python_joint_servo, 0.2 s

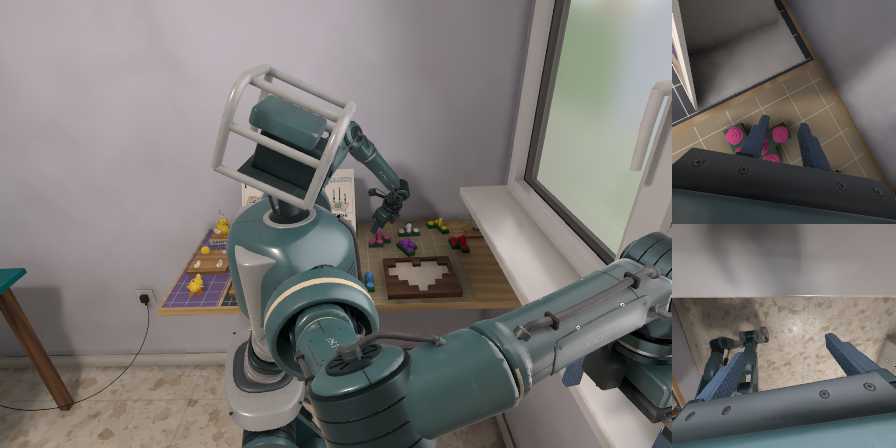R joints 4 121 8 97 123 -97 11, 353 -454 354, 0 0 -100, 0 -100 0, 110. L joints -58 133 -2 80 -68 55 136, 374 594 41, -28 39 -88, 80 60 1, 41. Torso joints 376. Base. Camera 7 -697 799, 14 87 -48, 98 -19 -6
right.servo_j([0.068, 2.112, 0.148, 1.700, 2.140, -1.697, 0.188])
right.gripper.move(0.110)
left.servo_j([-1.005, 2.329, -0.032, 1.400, -1.191, 0.962, 2.379])
left.gripper.move(0.041)
torso.move(0.376)
base.move(0.000, 0.000, 0.000)

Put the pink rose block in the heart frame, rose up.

right.servo_j([0.069, 2.111, 0.147, 1.700, 2.139, -1.697, 0.188])
left.servo_j([-0.973, 2.333, -0.041, 1.412, -1.188, 0.979, 2.375])
